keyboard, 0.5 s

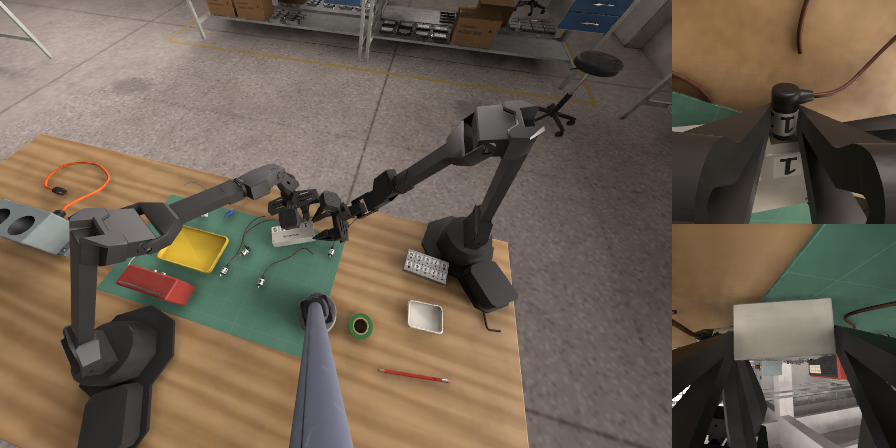R -68 620 335, -83 55 -12, 15 1 -99, 55. L -102 624 368, 24 96 -11, 96 -22 16, 14. Camera 649, 0 87 49, 100 0 0

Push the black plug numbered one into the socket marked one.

R> w1 x10 L> z15
